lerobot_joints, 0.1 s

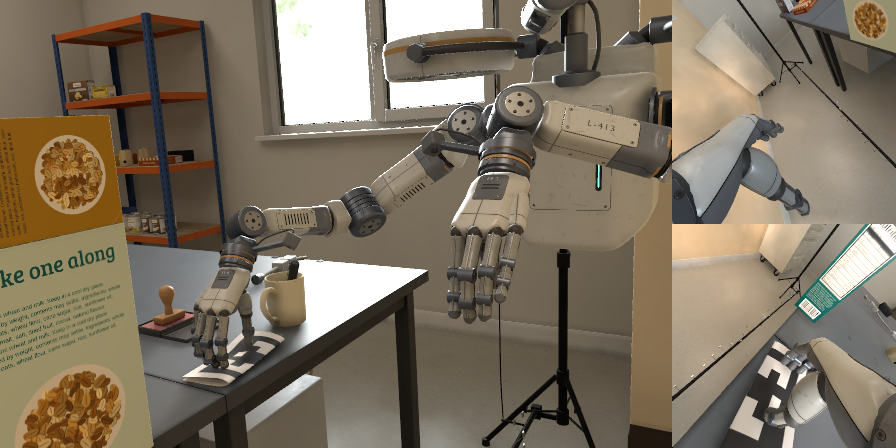R joints 22 50 2 65 64 -66 -32, 479 -458 768, -2 3 -100, 99 16 -2, 67, tips 15 5 125, 21 88 126, 4 88 126, -13 88 121, -28 90 109. L joints 77 13 -68 87 42 -93 64, 531 -16 930, 0 0 -100, -100 0 0, 96, tips 15 12 123, 21 -106 124, 4 -106 125, -13 -107 122, -28 -104 102. Torso joints 502. Camera 1153 202 1136, -82 -54 -17, -54 84 -7
{"right_j1.pos": 22.0, "right_j2.pos": 50.1, "right_j3.pos": 1.8, "right_j4.pos": 65.1, "right_j5.pos": 64.5, "right_j6.pos": -65.7, "right_j7.pos": -32.0, "right_grip.pos": 70, "right_thumb_x.pos": 15.0, "right_thumb_y.pos": 5.5, "right_thumb_z.pos": 124.5, "right_index_x.pos": 20.8, "right_index_y.pos": 87.9, "right_index_z.pos": 125.7, "right_middle_x.pos": 3.8, "right_middle_y.pos": 87.7, "right_middle_z.pos": 125.7, "right_ring_x.pos": -12.6, "right_ring_y.pos": 88.3, "right_ring_z.pos": 121.5, "right_little_x.pos": -27.7, "right_little_y.pos": 90.1, "right_little_z.pos": 108.6, "left_j1.pos": 77.4, "left_j2.pos": 12.7, "left_j3.pos": -68.3, "left_j4.pos": 87.1, "left_j5.pos": 41.6, "left_j6.pos": -92.6, "left_j7.pos": 63.6, "left_grip.pos": 100, "left_thumb_x.pos": 15.0, "left_thumb_y.pos": 12.0, "left_thumb_z.pos": 123.1, "left_index_x.pos": 21.1, "left_index_y.pos": -105.6, "left_index_z.pos": 124.2, "left_middle_x.pos": 4.0, "left_middle_y.pos": -106.2, "left_middle_z.pos": 125.3, "left_ring_x.pos": -12.6, "left_ring_y.pos": -106.9, "left_ring_z.pos": 121.5, "left_little_x.pos": -28.2, "left_little_y.pos": -104.4, "left_little_z.pos": 102.2, "t1.pos": 502.0}

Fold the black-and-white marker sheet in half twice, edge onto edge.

{"right_j1.pos": 22.5, "right_j2.pos": 49.0, "right_j3.pos": 1.4, "right_j4.pos": 62.3, "right_j5.pos": 64.4, "right_j6.pos": -64.1, "right_j7.pos": -34.2, "right_grip.pos": 70, "right_thumb_x.pos": 15.0, "right_thumb_y.pos": 5.5, "right_thumb_z.pos": 124.5, "right_index_x.pos": 20.7, "right_index_y.pos": 88.1, "right_index_z.pos": 125.7, "right_middle_x.pos": 3.8, "right_middle_y.pos": 87.8, "right_middle_z.pos": 125.7, "right_ring_x.pos": -12.6, "right_ring_y.pos": 88.5, "right_ring_z.pos": 121.5, "right_little_x.pos": -27.6, "right_little_y.pos": 89.5, "right_little_z.pos": 108.5, "left_j1.pos": 77.4, "left_j2.pos": 12.7, "left_j3.pos": -68.3, "left_j4.pos": 87.1, "left_j5.pos": 41.6, "left_j6.pos": -92.7, "left_j7.pos": 63.6, "left_grip.pos": 100, "left_thumb_x.pos": 15.0, "left_thumb_y.pos": 12.0, "left_thumb_z.pos": 123.1, "left_index_x.pos": 21.1, "left_index_y.pos": -105.6, "left_index_z.pos": 124.2, "left_middle_x.pos": 4.0, "left_middle_y.pos": -106.2, "left_middle_z.pos": 125.3, "left_ring_x.pos": -12.6, "left_ring_y.pos": -106.9, "left_ring_z.pos": 121.5, "left_little_x.pos": -28.2, "left_little_y.pos": -104.3, "left_little_z.pos": 102.2, "t1.pos": 502.0}
